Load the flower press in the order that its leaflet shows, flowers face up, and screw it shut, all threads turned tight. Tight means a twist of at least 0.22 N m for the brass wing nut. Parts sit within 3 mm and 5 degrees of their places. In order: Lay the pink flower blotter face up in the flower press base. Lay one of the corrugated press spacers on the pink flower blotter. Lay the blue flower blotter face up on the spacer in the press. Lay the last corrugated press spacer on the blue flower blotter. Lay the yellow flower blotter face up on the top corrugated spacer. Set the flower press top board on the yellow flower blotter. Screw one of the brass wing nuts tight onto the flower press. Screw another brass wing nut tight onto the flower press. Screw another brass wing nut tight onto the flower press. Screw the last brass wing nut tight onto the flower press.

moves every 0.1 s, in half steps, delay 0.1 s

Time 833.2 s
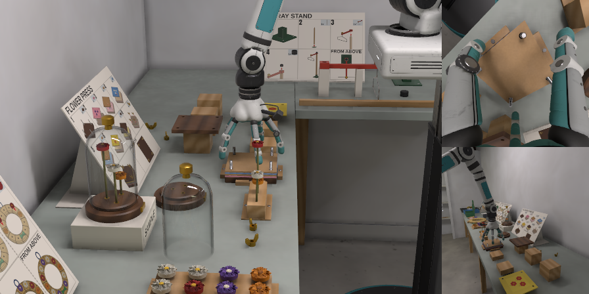C520 R519660682499600500401499510158t500412647i600468640m551570647r449570648l410471645e563505690

R538472607i510497492r499502499l485495490
R541488616i507497494m500501500l489496492
R541502616i504498496l493498494
R541508616l496499496
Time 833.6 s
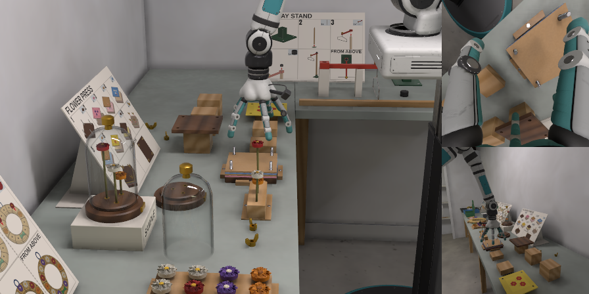C520 R527654704499600499401500510158t500410647i610464632m553572647r448572647l392465633e569498704

R538510619l498499498
R535510621i501500499l496499496
R528510622503500499500l496499496
R521510624
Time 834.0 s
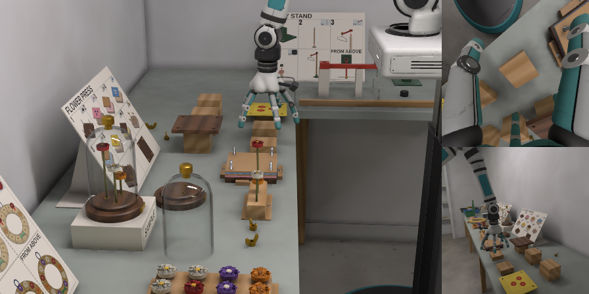C520 R535656729500600499401500510158t500410647i612463630m553573647r448573647l389464631e571498720

R517512624l497499497
R513512623l498499498
R506510624l497499497
R501510625
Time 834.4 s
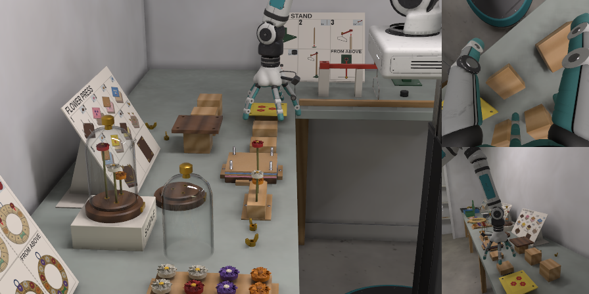C520 R539658757500600499400500510158t500410647i612463629m553573647r448573647l389464631e574502737

R498510623
R496510621
R496508612
R496506599
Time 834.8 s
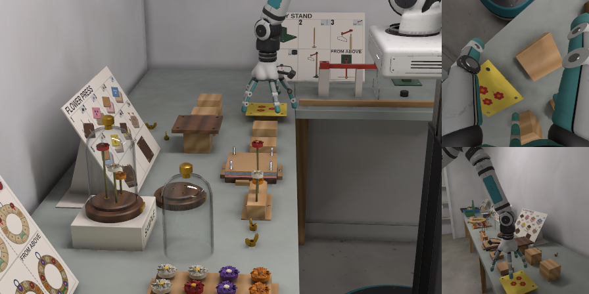C520 R538661784500600499400500510158t500410647i612463629m553573647r448573647l389464631e577510751

R497506580
R500508562
R500510539
R501512520
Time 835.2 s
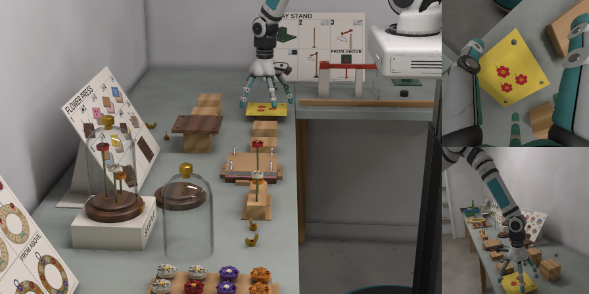C520 R537663803500600499400500510158t500410647i612463629m553573647r448573647l389464631e579517760

hold
hold
hold
R501498498
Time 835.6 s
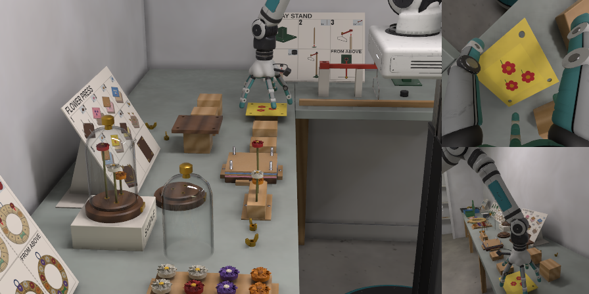C520 R537665805500600500400500510158t500410647i612463629m553573647r448573647l389464631e578520761

R501500498
R502508494
R504518491
R503522493
